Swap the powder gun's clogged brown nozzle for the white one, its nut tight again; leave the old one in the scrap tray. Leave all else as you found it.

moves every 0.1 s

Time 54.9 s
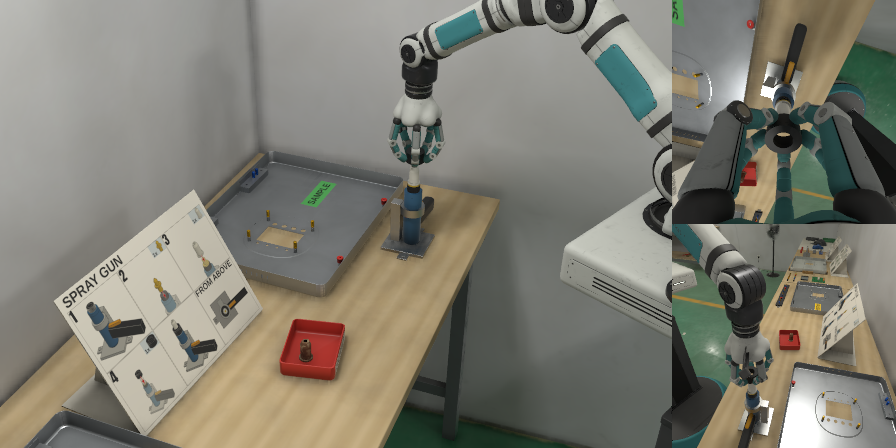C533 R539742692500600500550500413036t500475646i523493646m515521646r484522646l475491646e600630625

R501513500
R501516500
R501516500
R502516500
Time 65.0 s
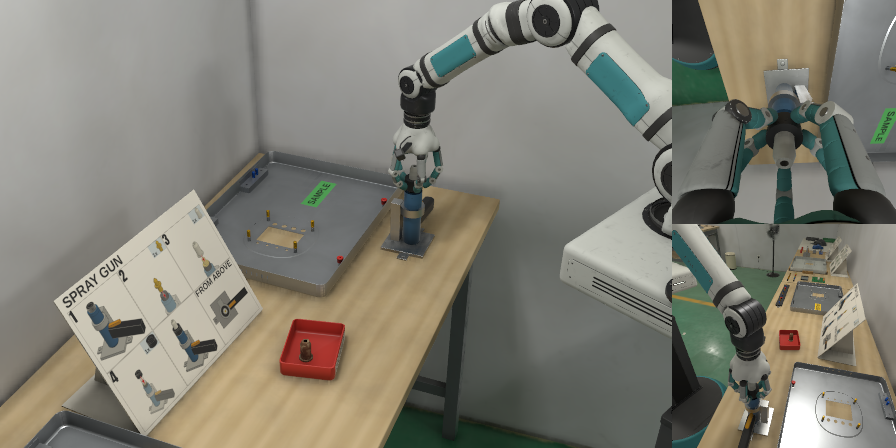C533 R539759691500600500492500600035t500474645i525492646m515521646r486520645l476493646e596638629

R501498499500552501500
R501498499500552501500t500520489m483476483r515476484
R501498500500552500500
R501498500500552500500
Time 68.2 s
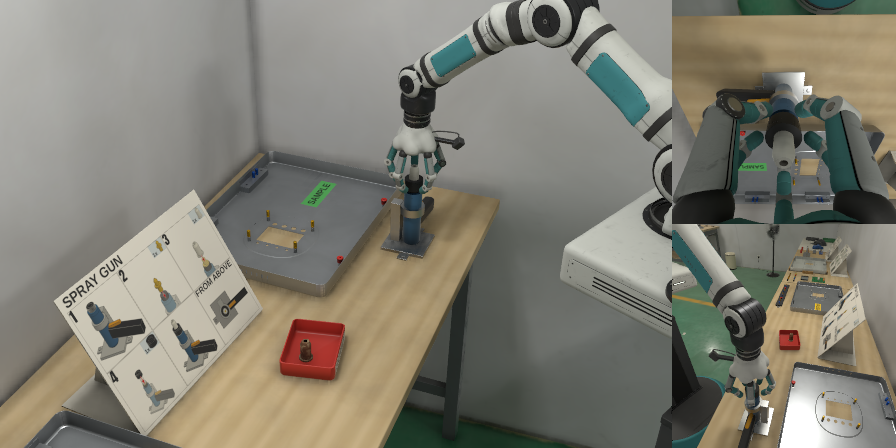C533 R539759691500600500405500467053t500465646i533489646m520528646r480528646l466489647e596638629

R501499500501448500500
R501499500501448500500
R501498499500448500500
R502499500500449500500
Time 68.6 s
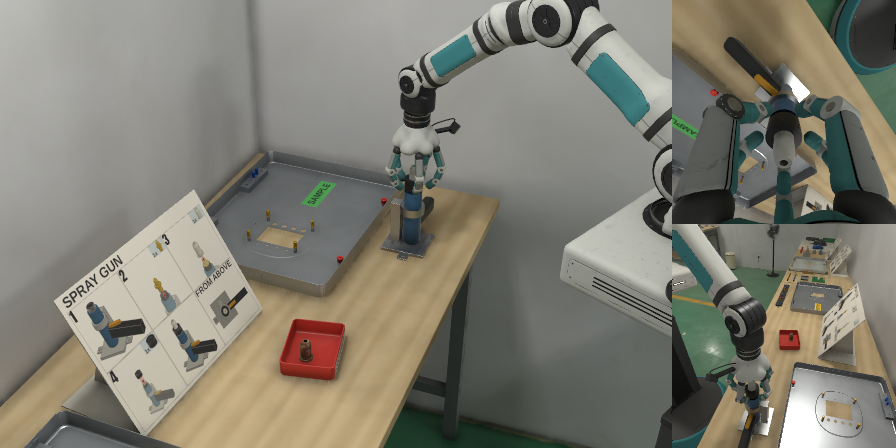C533 R539759691500600500457500409053t500465646i533489646m520528646r480528646l466489647e596638629

R502499500500449500500
R502499500500448500500t500503500i497501500m498498500r502498500l504502500
R501499499500448500500t500507500i494502500m496495500r504495500l507503500
R501499499500460500500t500509500i491503500m494492500r506492500l510503500
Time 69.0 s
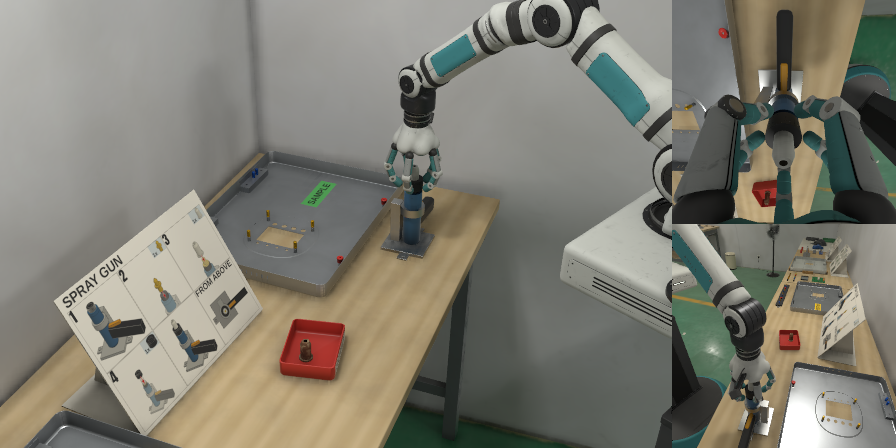C533 R539759691500600500535500406048t500468646i531490646m519527646r481526646l469490647e596638629

R501499500500481501500t500504500i496502500m498496500r502496500l505502500
Rt500504500i495502500m498496500r503496500l505501500
Rt500505498i493502497m496494497r504494497l508503496
Rt500515493i480506489m488483489r513483489l521507488
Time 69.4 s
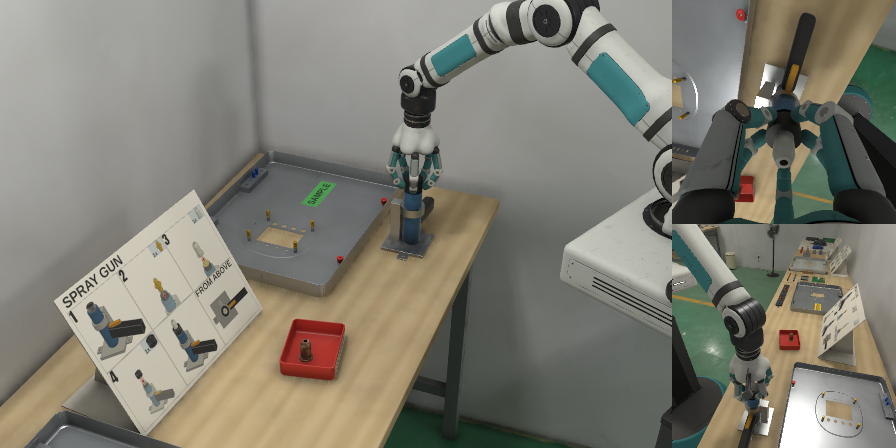C533 R539759691500600500550500413038t500473647i526492647m516522647r484522647l474492647e596638629

Rt500522487i470509480m481474480r519474480l532510479
Rt500521488i471509482m482476482r518475481l529510481
R502498499500512500500t500519490i473508484m483477484r517476483l528510483
R502498499500533500500t500520489i472509483m483477483r517475482l529510481
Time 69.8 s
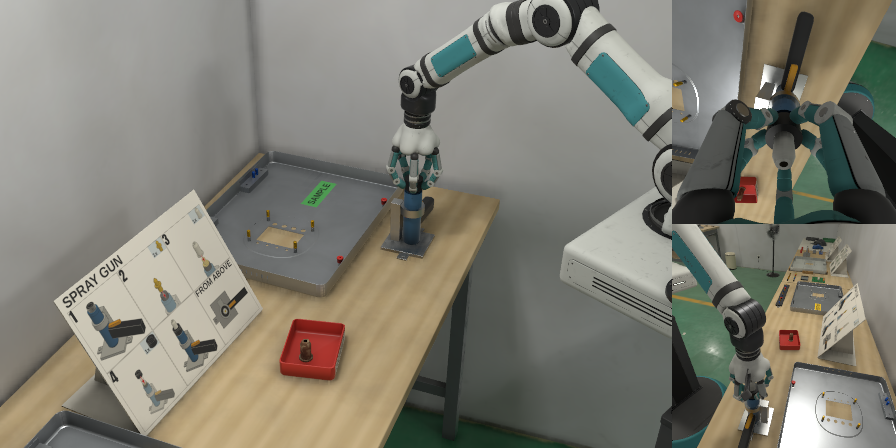C533 R539759691500600500547500412035t500475645i524492645m515521645r485521646l476492646e596638629

R501498499500547500500m482477483
R501498499500551500500
R502498500500552500500
R502498500500552500500
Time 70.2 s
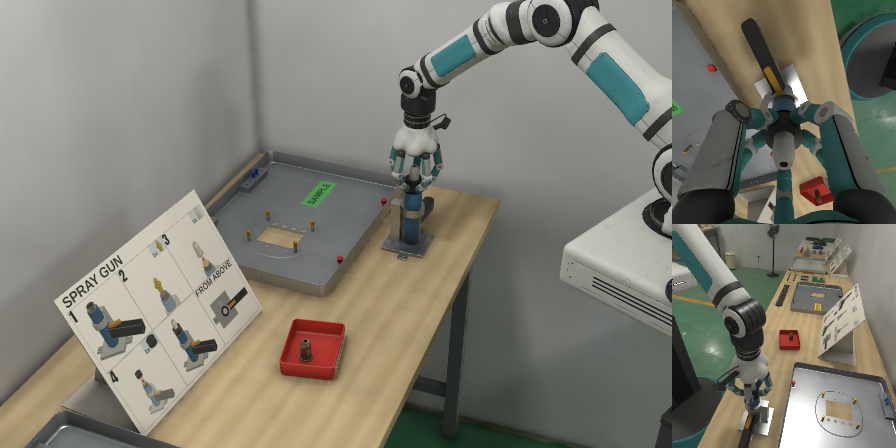C533 R539759691500600500470500405035t500475645i524492645m515521645r485521646l476492646e596638629

R502498499500552500500
R501498499499552500500
R501498500499552500500
R502498500500552500500
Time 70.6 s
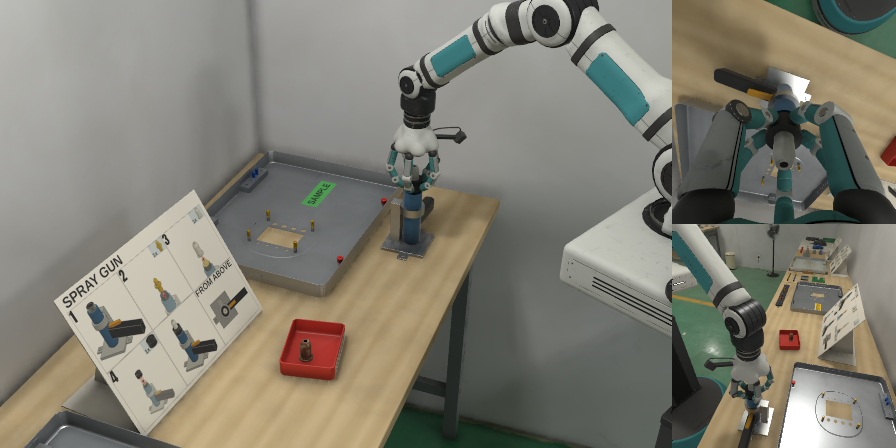C533 R539759691500600500411500455035t500475645i524492645m515521645r485521646l476492646e596638629

R502498499500552500500
R501498499500552500500
R502498500500552500500
R502498500500552501500
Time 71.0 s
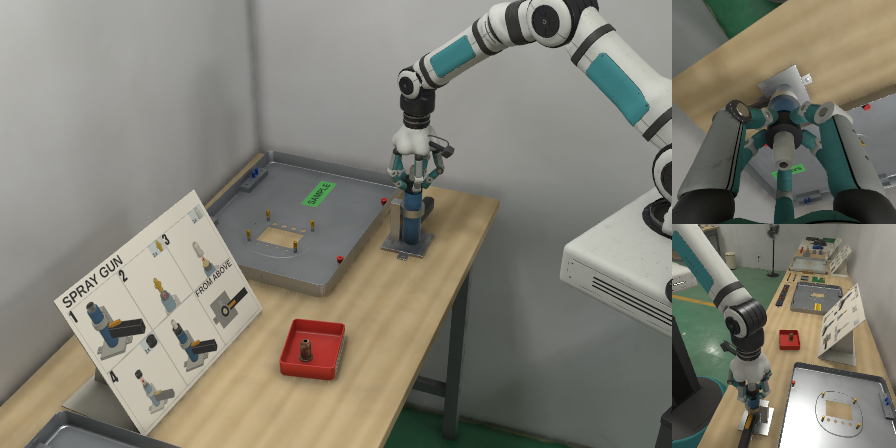C533 R539760691500600500405500532035t500475645i524492645m515521645r485521646l476492646e596638629

R502498500500552501500
R502498500499552500500
R501498499499552500500
R502498499500552501500
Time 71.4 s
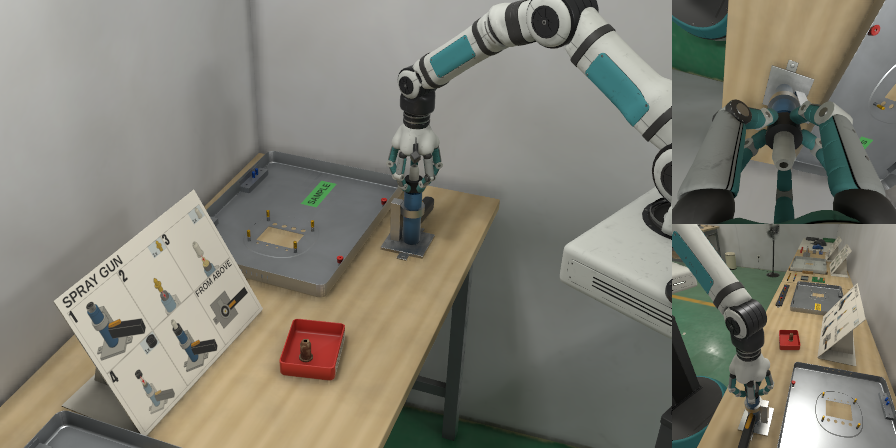C533 R539760691500600500457500590035t500475645i524492645m515521645r485521646l476492646e596639629

R502498499500552501500i472508483m481478483r516474482
R502498500500552500500
R502498500500552500500
R502497499500552500500
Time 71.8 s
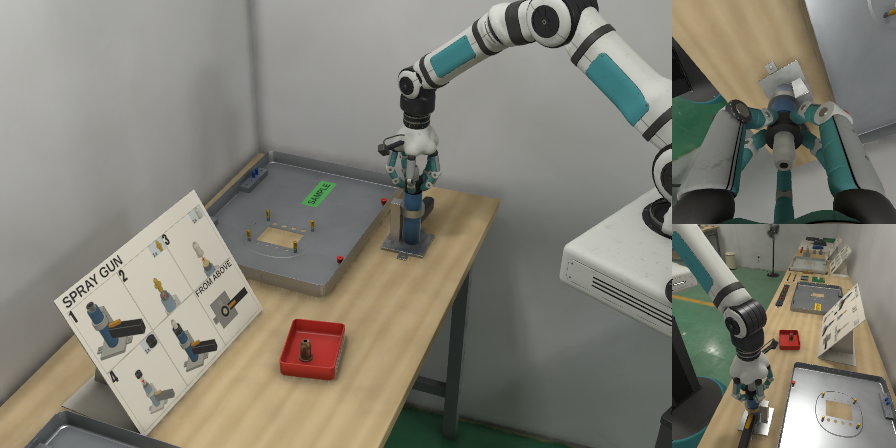C533 R539760691500600500534500594035t500475645i524492646m515521645r485521646l476492646e596639629

R502497499500552501500
R502498499500552501500
R502498500500552500500
R502497500500552500500t500512494i482505491m488486491r510484490l518507490
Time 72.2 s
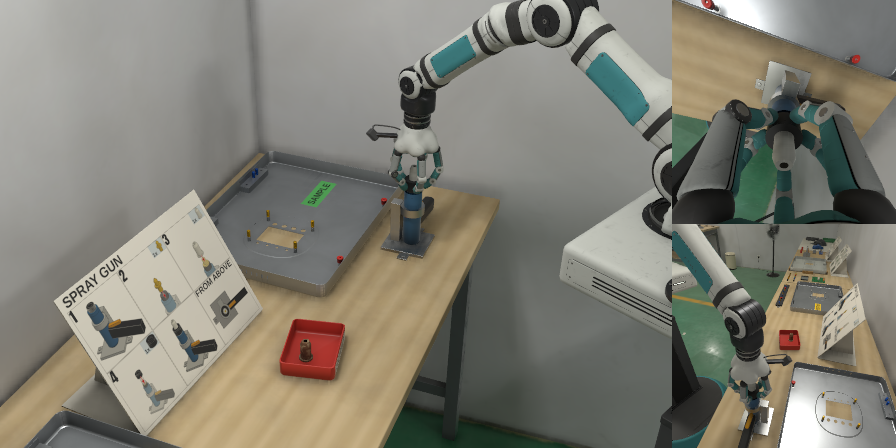C533 R539760691500600500591500541035t500475645i524492646m515521645r485521646l476492646e596638629

R502497499500552500500t500502499i497501499m498497499r502497499l503501499
R502498499500552500500t500499500i501500500m500501500r500501500l499500500
R501498500500552500500m500501500
R501498500500542501500t500500499r499500499
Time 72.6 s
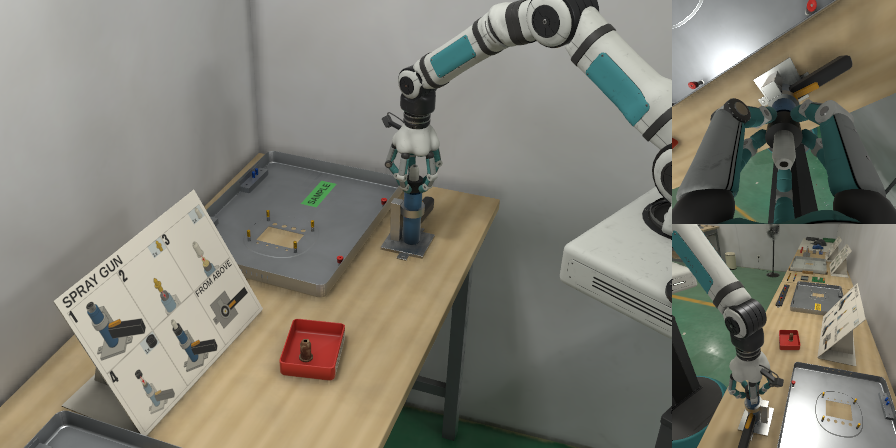C533 R539759691500600500593500463039t500472646i526491646m517522646r484523646l474491646e596639629

R501499500500503501500i500500499m500501499r499500499l500500499
R502499499500466500500t500497499i503499499m501503499r497502499l497499499
R502499499500450500500t500493501i507498500m504506500r496506501l493498500
R501499500500448500500t500492501i508498501m504505501
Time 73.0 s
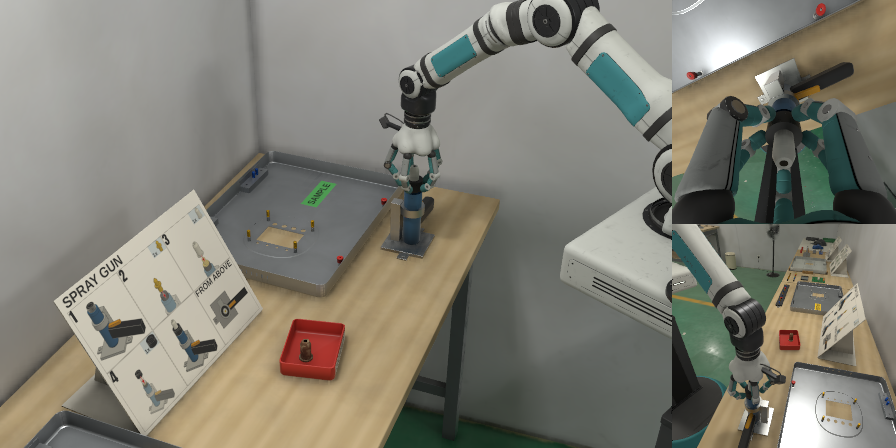C533 R539759691500600500600500493045t500469645i529490646m518525645r482525645l471491646e596638629

R501499500500448500500t500496501i505499501
R501499500500448500500i501500501
R502499500501448500500
R502499500501448500500
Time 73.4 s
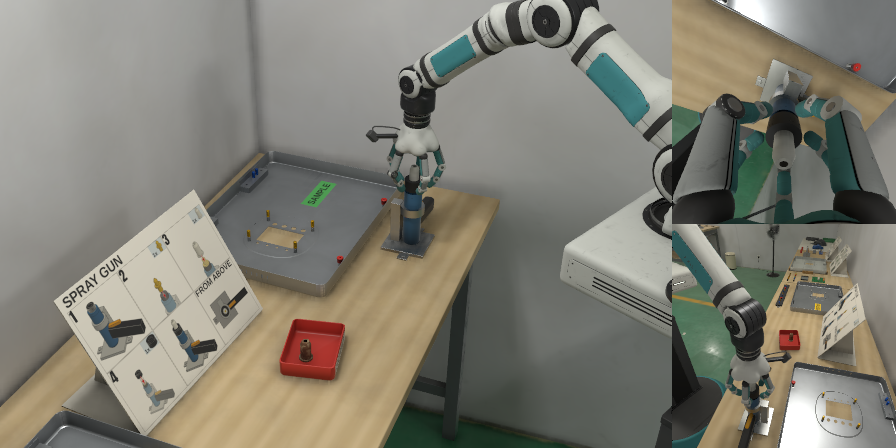C533 R539759691500600500575500566053t500465646i533489647m520528646r480528647l467489646e596638629

R501499499500448500500
R501499500500448500500
R501499500500449500500
R501499500500449500500
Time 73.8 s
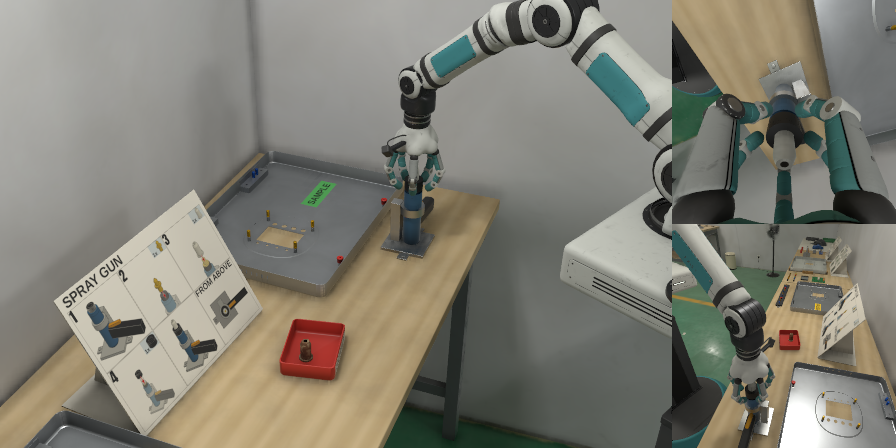C533 R539759691500600500505500600053t500465646i533489647m520528646r480528647l467489646e596638629

R501499500500448500500
R502499500500448500500
R502499499500448500500
R501499499500448500500
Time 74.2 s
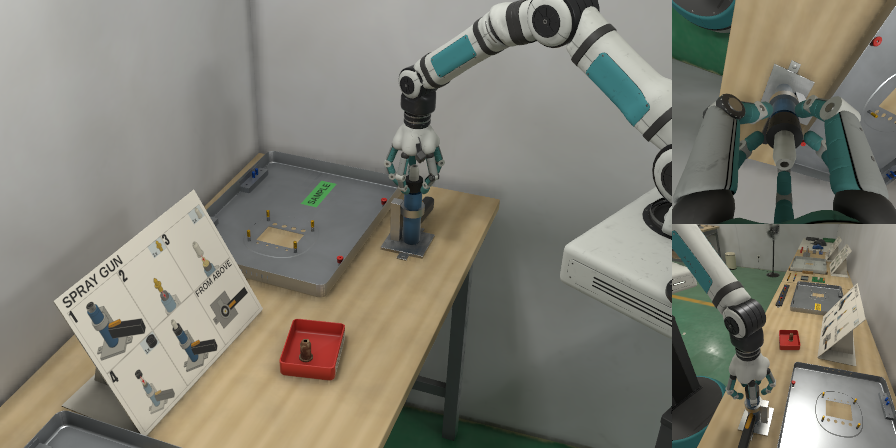C533 R539759691500600500432500573053t500465646i533489647m520528646r480528647l467489646e596638629

R501499500500448500500
R501499500500448500500
R502499500500449500500t500502500i497501500m499499500r501498500l502500500
R502499500501449500500t500505500i494502500m497496500r503495500l505501500
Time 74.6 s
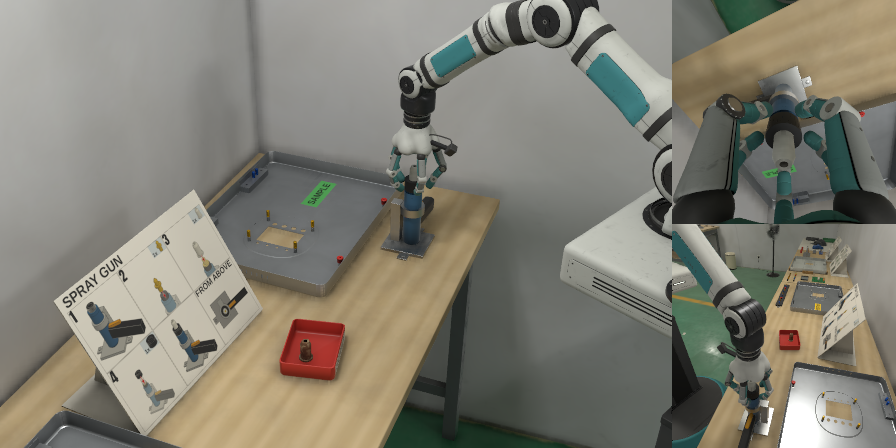C533 R539759691500600500400500503053t500465646i532490647m520528646r480528647l467489646e596639629

R502499499501453500500t500508500i491503500m495493500r505492500l508503500
R501498499500472500500t500510500i494502499m493491500r506491500l510503500
R501499500500491500500t500504500i494502499m497496500r503496500l504502500
Rt500499500i499500500r500501500l499500500
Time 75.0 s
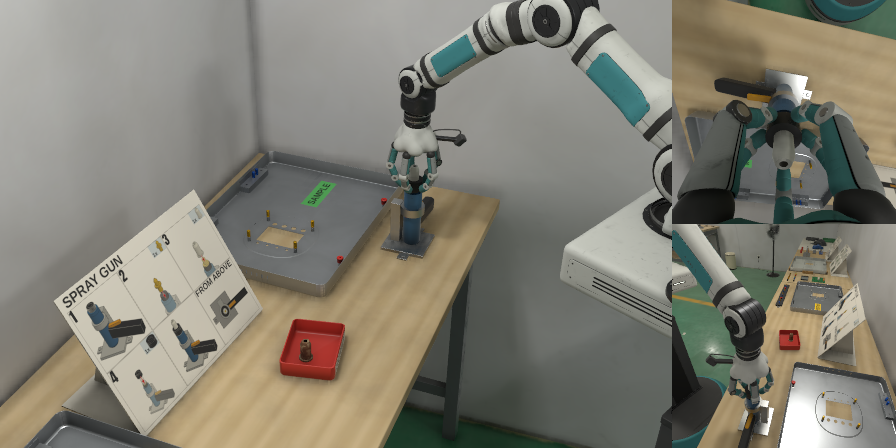C533 R539759691500600500409500459038t500473647i526492647m516522647r483522648l474491647e596638629

Rt500511495i484505492m491487492r511486491l515506492
Rt500521489i472509483m483476483r519475482l528510483
R501499500m484478484r518476483
R501498500500505500500m484478484
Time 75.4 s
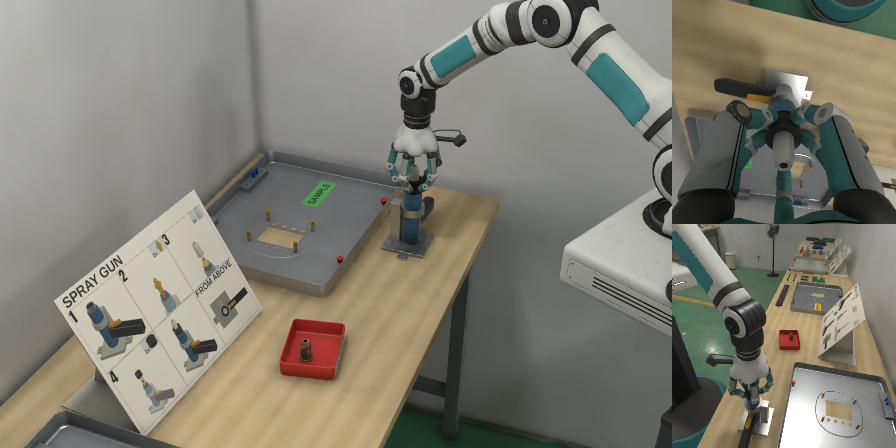C533 R539760691500600500409500459035t500475646i524493646m515520646r485521646l475491646e596638629

R501498500500522500500
R501498500500540500500l526509485
R501498500500547501500t500520489i472509483m482477483r517474482l527509484
R501498500500548501500t500522487i469510479m480475480r518471479l531510480
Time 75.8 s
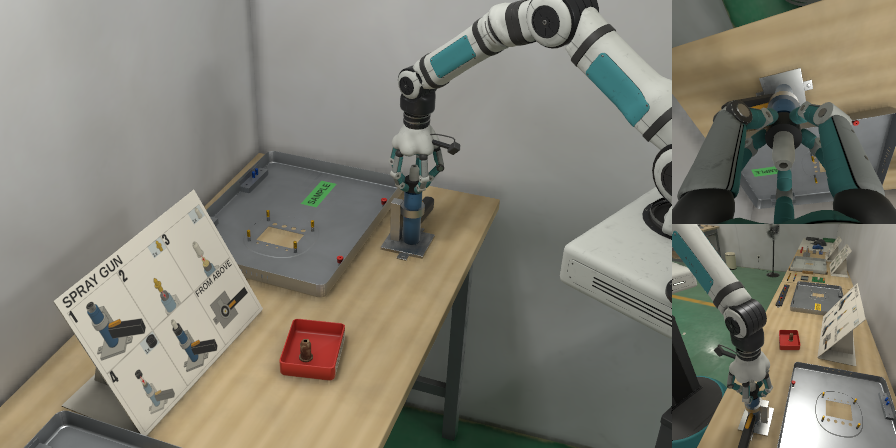C533 R539760691500600500400500509035t500475646i524492646m516520646r485522646l475492646e596638629

R502498500500548500500t500525485i466511476m478472476r520469475l534512477
R502498500500548500500t500526484i465512474m477471474r521468473l535512475
R502498500500548500500
R502498500500548501500i465511475m478471475
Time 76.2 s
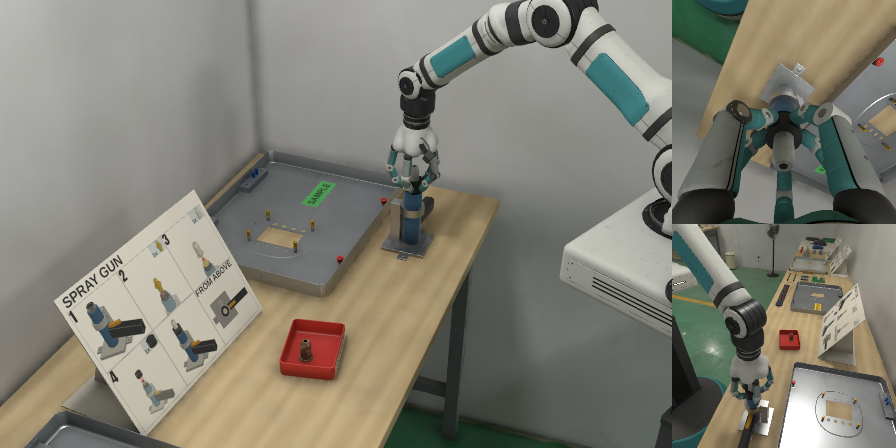C533 R539760691500600500432500574034t500475645i523493646m515520646r485521646l476492646e596639629

R502498500500548501500
R502498500499548500500
R502498500499548500500
R502498500500546500500
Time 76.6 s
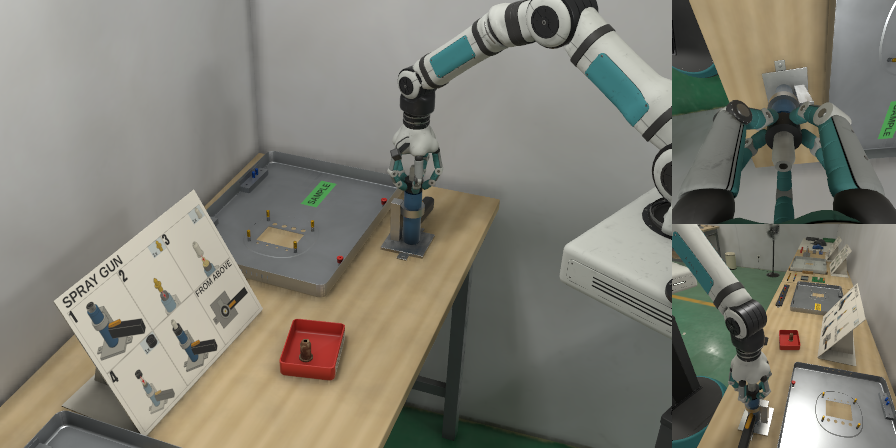C533 R539760691500600500499500600034t500475645i523492646m515520646r485521646l476492646e596639629

R502498500500536500500
R502498500500526501500i465512475m477471475r520467474
R502498499500522501500t500523487i468511479m479474479r518470478l531511480
R502498499500522500500t500524485i466511476m478473476r519468475l533512477
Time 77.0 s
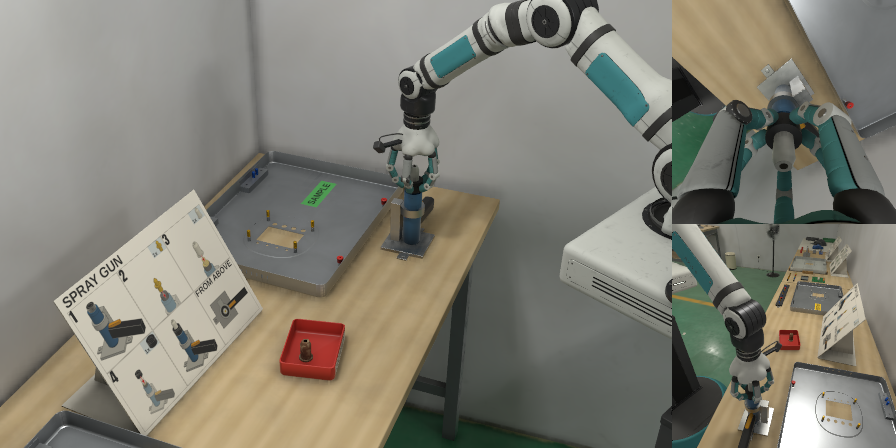C533 R539760691500600500544500590034t500475645i523493646m515520646r485521646l476492646e596639629

R502498499500522500500t500526485i465512475m477471475r520467474l534512476
R502498499500522500500
R502498499500522500500
R502498499500521500500
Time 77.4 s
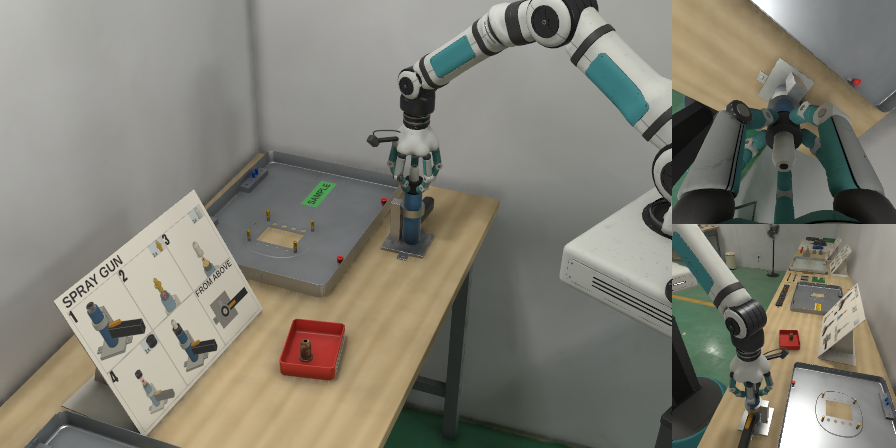C533 R539760691500600500571500570034t500475646i523492646m516520646r486522646l475492646e596639629

R502498499500521500500
R502498499500521500500m475472475r518466474l535510476
R502498500500516500500
R502498500500510501500i466516474m473474474r515464474l535508476
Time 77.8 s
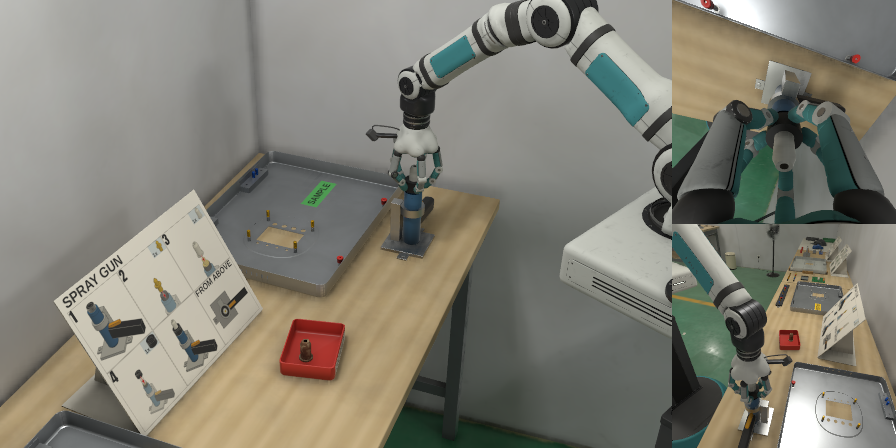C533 R539760691500600500588500548034t500475646i523490646m518518646r488523646l475494645e596639629

R502498499500508501500
R502498499500508500500t500526484i466517474l535506476
R502498499500509500500
R502499500500499500500i467518474m472475474l536505476
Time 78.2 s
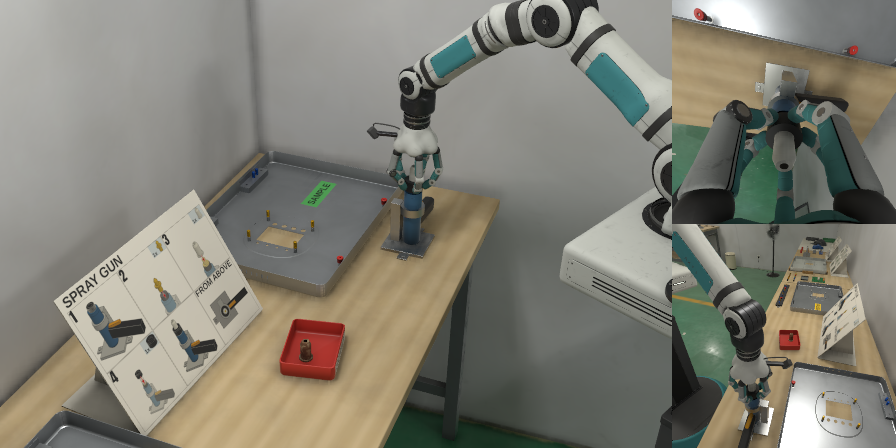C533 R539760691500600500593500538035t500475646i523490646m518518646r487522646l475494645e596638629

hold
Rm472475475r515464474
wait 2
Rt500522487i470515479m475477479r515468478l531507480
Rt500510495i487507493m489490493r507486493l514503493
Rt500499500i499500500m500500501r501500500l501500500
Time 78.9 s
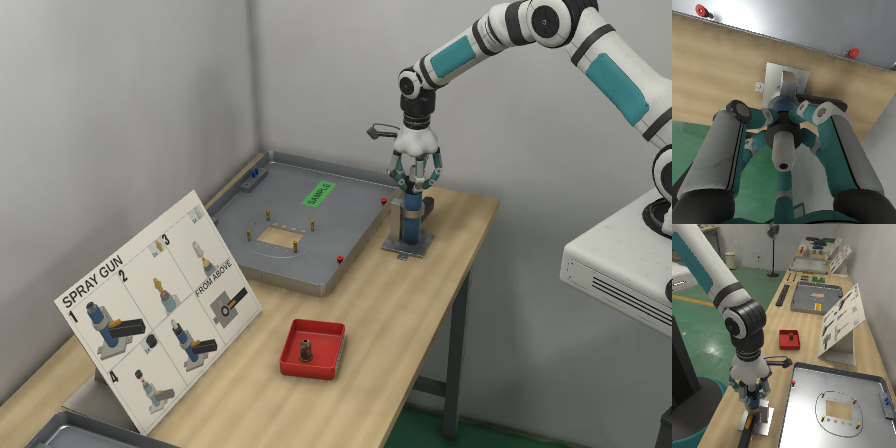C533 R539760692500600500590500543035t500474646i523491646m517519646r485522646l475493646e596639629

Ri501500500m500501500r500501500l500499500
R501499499m500501500r499500500
Rt500500499i500501499l500500499
Rt500499499i501501499m500502499r498501499l499499499
Rt500496499i503500499m501503499r497502499l497499499
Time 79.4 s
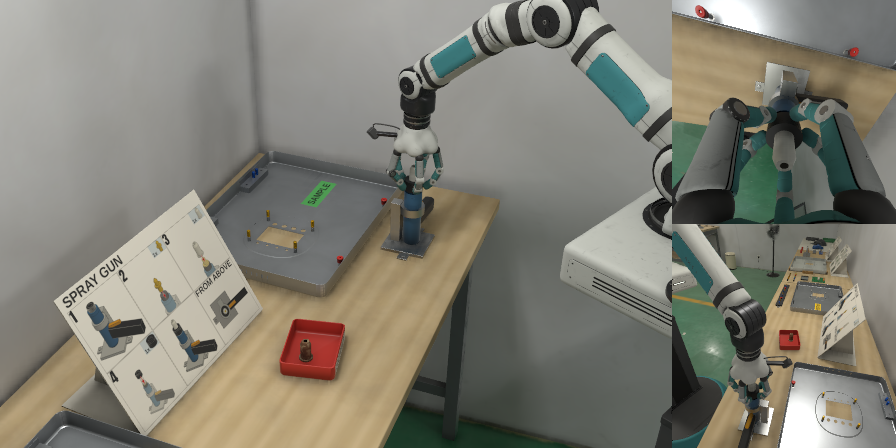C533 R539760691500600500591500542041t500472645i526490646m519521646r484524646l473492645e596639629

Rt500497500m501503499l497499500
Rt500499500i502500500
R502498500t500498501i504499501m501503501r498502501l497499501
R502489500t500494501i507499501m503506501r496505501l494498501
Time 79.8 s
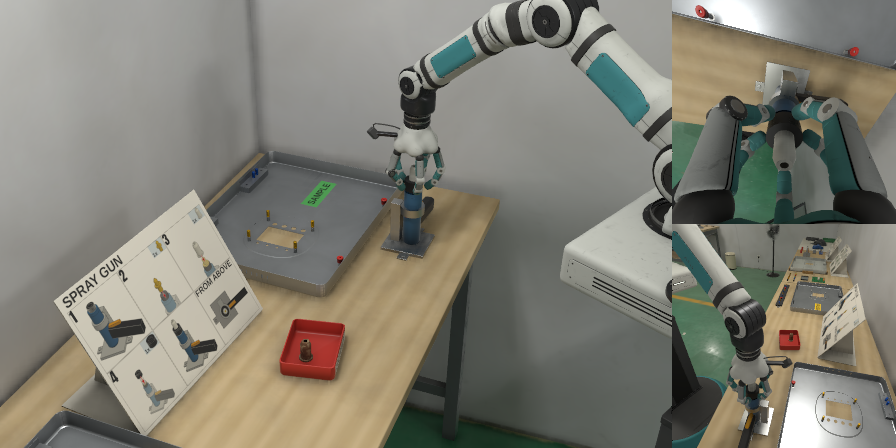C533 R539759691500600500591500542047t500469646i530489646m520525646r482526646l470491646e596639629

R501476500t500490501i510498501m504509501r494507501l491497501
R501468500t500488500i511497500m506510500r493509500l489496500
R502465499t500491500i509497500m505508500r494507500l491497500
R507465494503500503500
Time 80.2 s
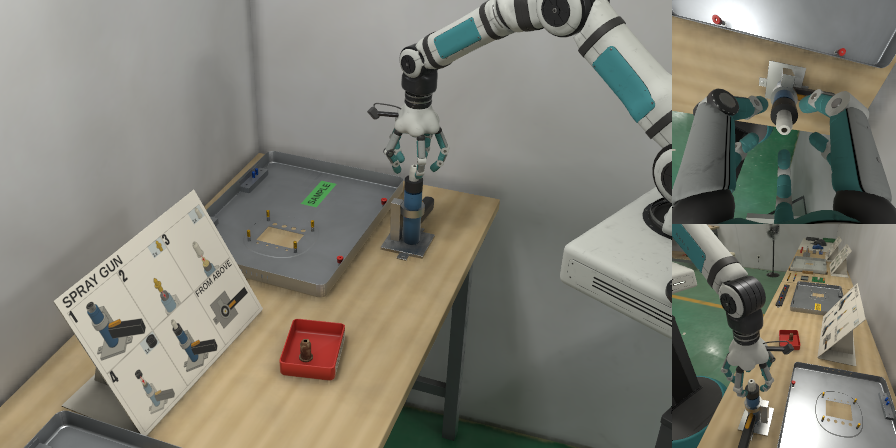C533 R539746691499600501591500542071t500456646i541486647m526535646r474535647l459487646e599632626

R512467488506500506500i503499500l497499500
R519471480509500509500
R524476475512500511500m500501500
R527480472513500512500
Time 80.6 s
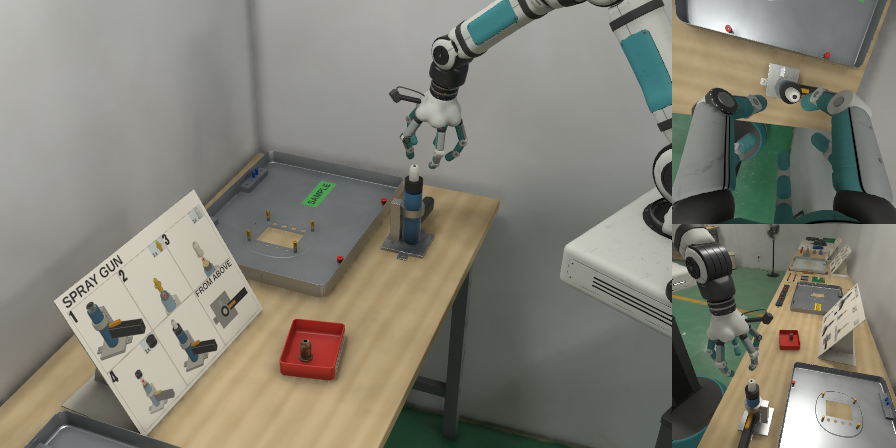C533 R547734682484597517590507542074t500455646i543486647m527536646r473536647l457486646e611614613

R528483470513500512500
R529485470513501512500
R529486471513500511500
R525487474510500509500
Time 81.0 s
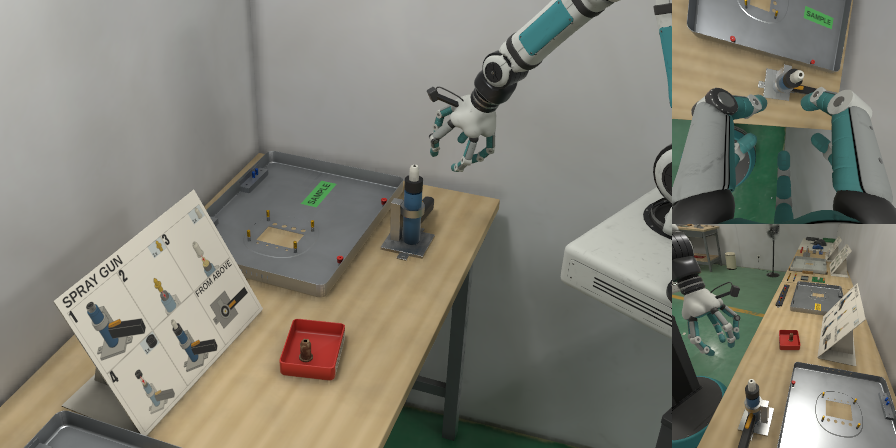C533 R558727670468588536589515544074t500455646i543486647m527537646r473536647l457486646e627602596

R520488479505500506500
R512492488502500502500
R505496496
hold
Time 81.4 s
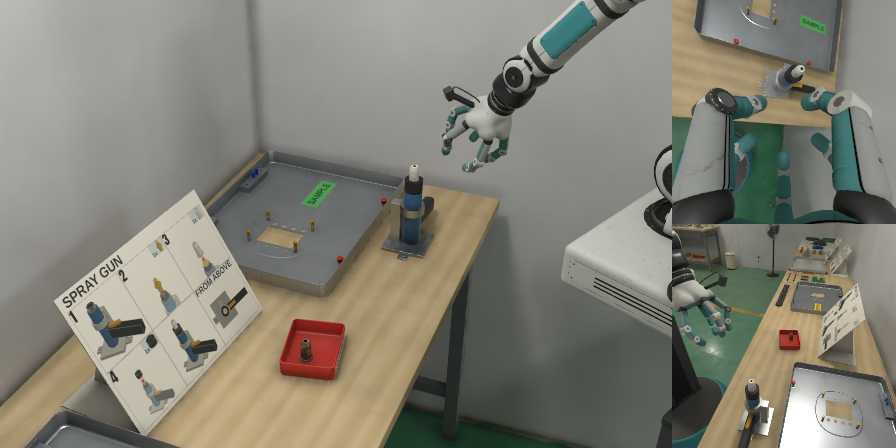C533 R562724665465585539588516545074t500455646i543486647m527537646r473536647l457486646e633599588

R501500501
hold
hold
hold
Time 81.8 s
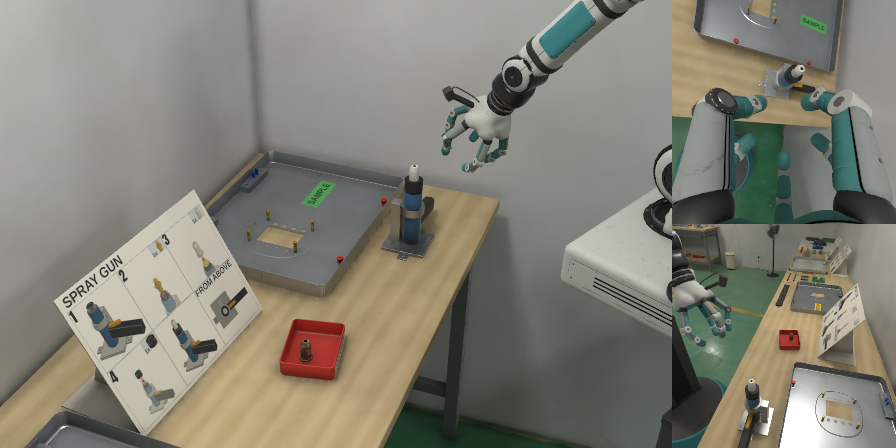C533 R562724666465585538588516545074t500455646i543486647m527537646r473536647l457486646e633599588

hold
hold
hold
hold
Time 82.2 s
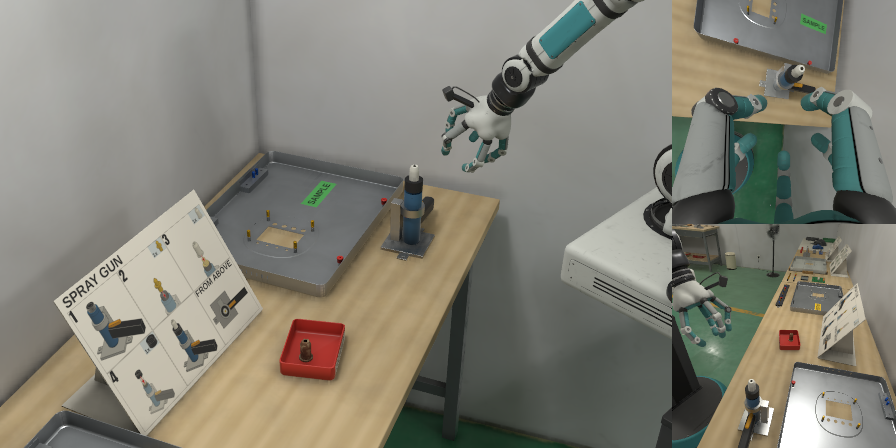C533 R562724666465585538588516545074t500455646i543486647m527537646r473536647l457486646e633599588

done
